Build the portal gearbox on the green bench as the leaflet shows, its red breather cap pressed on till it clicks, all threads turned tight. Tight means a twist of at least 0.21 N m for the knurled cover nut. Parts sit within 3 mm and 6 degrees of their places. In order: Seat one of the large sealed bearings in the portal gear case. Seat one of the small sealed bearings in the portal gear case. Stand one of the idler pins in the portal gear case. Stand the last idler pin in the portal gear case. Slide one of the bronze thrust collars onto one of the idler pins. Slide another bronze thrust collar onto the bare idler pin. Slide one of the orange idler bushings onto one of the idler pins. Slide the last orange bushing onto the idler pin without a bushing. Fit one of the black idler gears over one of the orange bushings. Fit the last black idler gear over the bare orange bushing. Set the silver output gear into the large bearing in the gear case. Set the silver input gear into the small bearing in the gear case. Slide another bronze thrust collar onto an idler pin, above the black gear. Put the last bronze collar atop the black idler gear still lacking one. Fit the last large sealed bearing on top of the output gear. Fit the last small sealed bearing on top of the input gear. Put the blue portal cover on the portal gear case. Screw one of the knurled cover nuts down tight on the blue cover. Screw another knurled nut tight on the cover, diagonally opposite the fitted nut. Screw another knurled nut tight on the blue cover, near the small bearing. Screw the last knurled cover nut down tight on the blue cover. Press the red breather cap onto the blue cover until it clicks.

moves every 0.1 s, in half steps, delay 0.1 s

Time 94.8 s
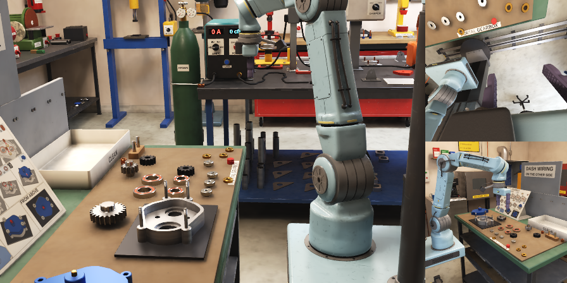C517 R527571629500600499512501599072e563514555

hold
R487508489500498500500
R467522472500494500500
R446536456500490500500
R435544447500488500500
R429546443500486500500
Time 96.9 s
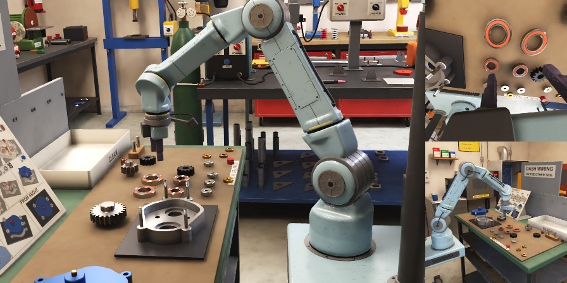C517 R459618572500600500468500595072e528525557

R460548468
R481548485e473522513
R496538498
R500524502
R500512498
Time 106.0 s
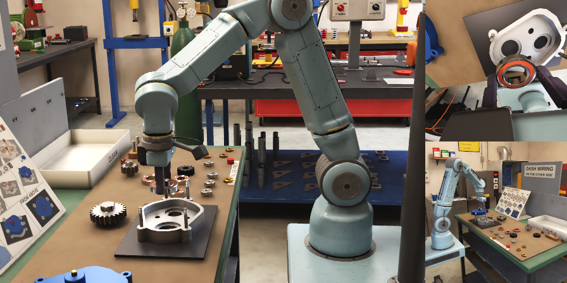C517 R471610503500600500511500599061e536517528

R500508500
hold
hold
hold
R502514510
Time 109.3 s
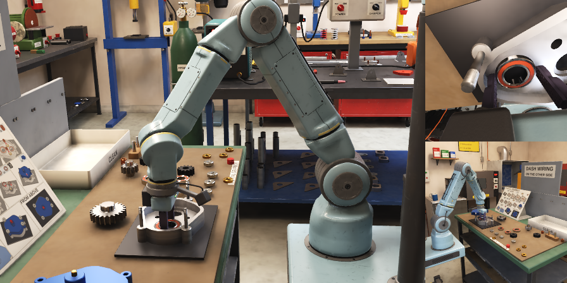C517 R472633505499600500511500599062e523523528

hold
hold
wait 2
R500492500
R500478498
R500454498
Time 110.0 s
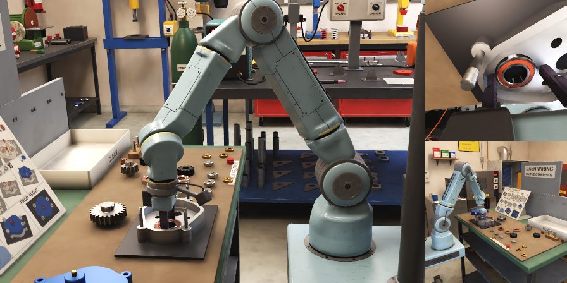C517 R472632505500600500511500599067e524522528

R500436498
R500426500
R500422500
R500422500
R500426500
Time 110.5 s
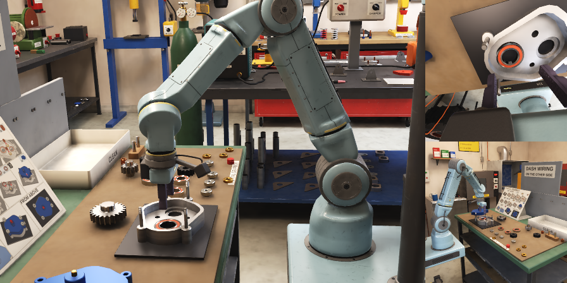C517 R472613505499600500511500599067e537516529

R500426500
R500422500
R500422500
R500426502
R500426508
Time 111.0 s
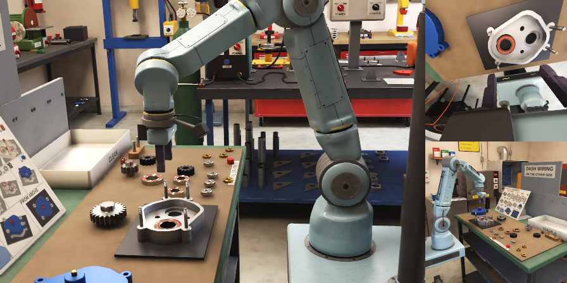C517 R472593505499600500511500599067e546513528

R499434520500502498492
R496470548500514498500
R492508576500526500500
R492536590500534500500
R492550592500538500500
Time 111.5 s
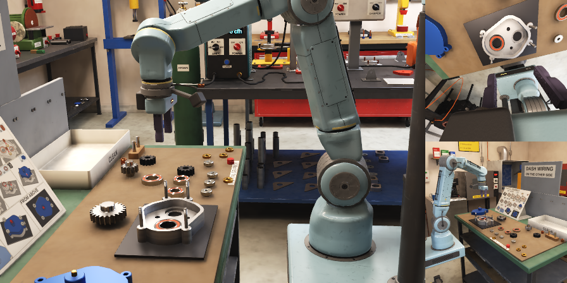C517 R471584517500600500524500597059e549513530

R492554592500538500500
R492554592500538500500
R494554592500538500500
R494554590500538500500
R494554590500536500500
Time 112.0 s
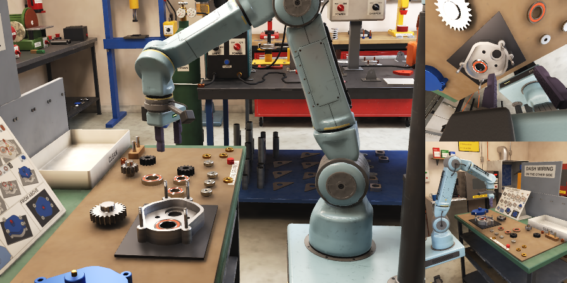C517 R469599543500600500557500582059e542515537

R492554590500538500500
R492554588502538500500e462518542
R494556582502534500500e462520542
R495562560500520500500
R496566532
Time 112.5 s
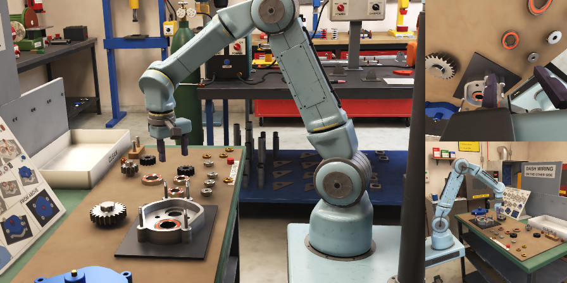C517 R467615566501600500581499559059e532520547

R499564514
R500558504
R500540500
R500524500
hold
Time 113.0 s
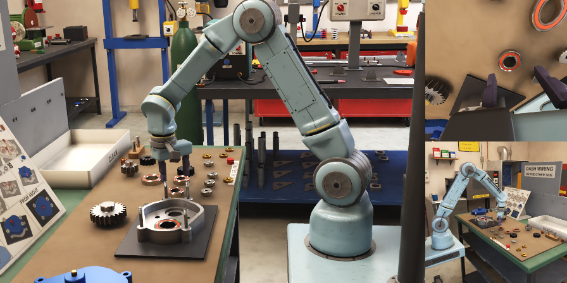C517 R467629569501600500581500558059e525524550

R500502498
hold
hold
R502518502
R502534504
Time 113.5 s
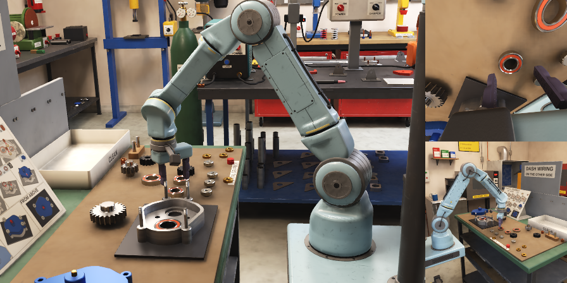C517 R467630569500600500581500558059e524525551

R502536504
R502524504
R504514502
R504510502
hold
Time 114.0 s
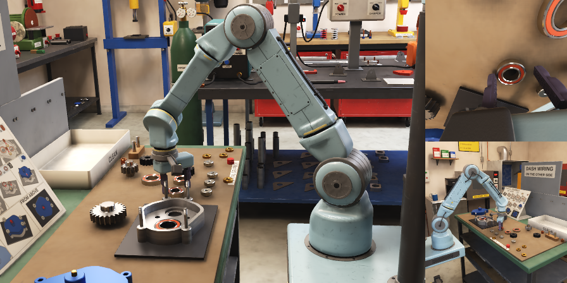C517 R468637569501600500581500558059e521527552

hold
R500500500500500500460
R500500500500500500460
R500500500500500500460
R500500500500500500460
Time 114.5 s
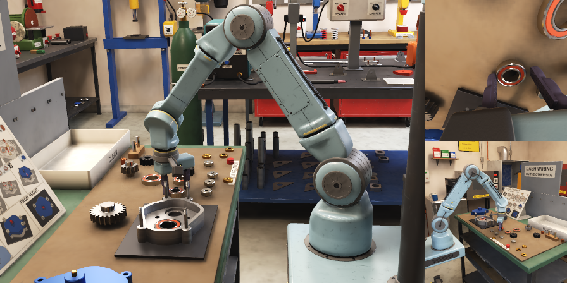C517 R468638570501600500581500558047e521527552

R500500500500500500490
R500500500500500500490
R498500500500500500490
hold
R500500500
hold
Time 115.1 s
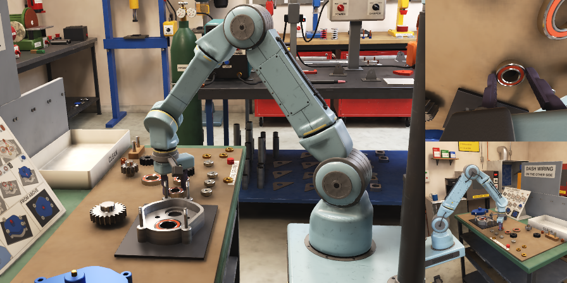C517 R468638570501600500581500558046e521527552

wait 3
R500472500
R500444500
R502430500
R500430498
R499432488
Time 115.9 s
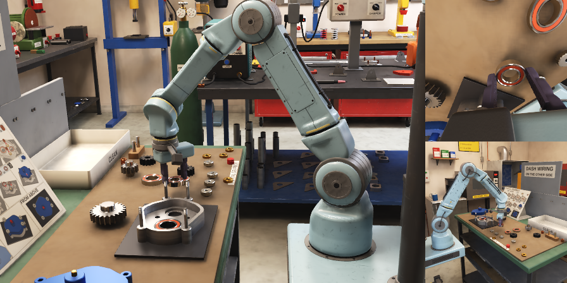C517 R468626570500600500581500558046e528522549

R501438474500504500500
R502456466500516500500
R502476462500528500500
R502490460500532500500
R502494456500534500500
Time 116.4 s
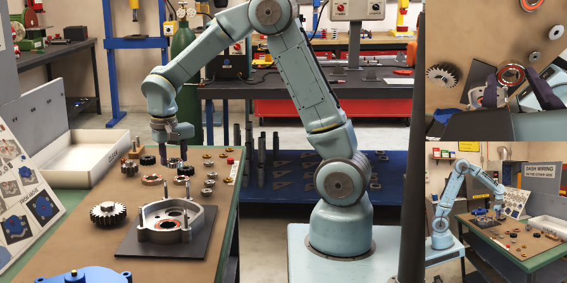C517 R468614562500600500589500546046e534518542

R502496454500536500500
R502498454498536500500
R502500454498536500500
R502500456500534500500
R502498456500534500500
